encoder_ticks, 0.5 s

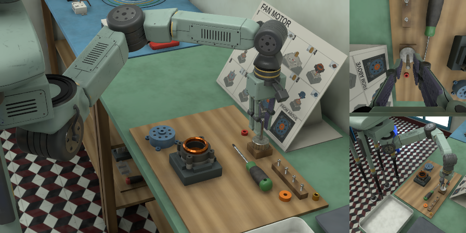R joints -48 106 87 92 74 92 45, 761 5 97, 0 0 -100, -100 -1 0, 24. Torso joints 601. Base. Camera 122 -944 864, 32 77 -55, 92 -38 0
1498,3254,3040,3100,2886,3094,2556,24,601,0,0,2048

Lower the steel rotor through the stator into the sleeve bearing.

1498,3254,3039,3099,2886,3095,2556,0,601,0,0,2048
